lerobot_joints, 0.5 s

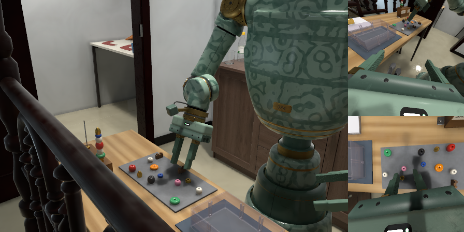R joints 26 19 -41 109 47 -111 -104, 473 -120 66, 43 3 -90, 8 -100 1, 37. L joints -11 46 -10 106 128 -58 106, 355 213 75, 32 -87 -37, -94 -34 -2, 110. Torso joints 353. Base. Camera 1014 400 497, -66 -66 -36, -71 71 -1
{"right_j1.pos": 26.5, "right_j2.pos": 18.7, "right_j3.pos": -41.3, "right_j4.pos": 108.9, "right_j5.pos": 47.4, "right_j6.pos": -110.9, "right_j7.pos": -104.2, "right_grip.pos": 33, "left_j1.pos": -11.5, "left_j2.pos": 46.4, "left_j3.pos": -9.6, "left_j4.pos": 106.2, "left_j5.pos": 127.5, "left_j6.pos": -58.0, "left_j7.pos": 106.5, "left_grip.pos": 100, "t1.pos": 353.4, "forward.pos": 0.0, "left.pos": 0.0, "turn_left.pos": 0.0}

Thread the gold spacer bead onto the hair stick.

{"right_j1.pos": 26.9, "right_j2.pos": 14.7, "right_j3.pos": -41.7, "right_j4.pos": 106.8, "right_j5.pos": 48.8, "right_j6.pos": -115.3, "right_j7.pos": -102.2, "right_grip.pos": 33, "left_j1.pos": -11.5, "left_j2.pos": 46.4, "left_j3.pos": -9.5, "left_j4.pos": 106.3, "left_j5.pos": 127.6, "left_j6.pos": -58.0, "left_j7.pos": 106.5, "left_grip.pos": 100, "t1.pos": 352.9, "forward.pos": 0.0, "left.pos": 0.1, "turn_left.pos": 0.0}
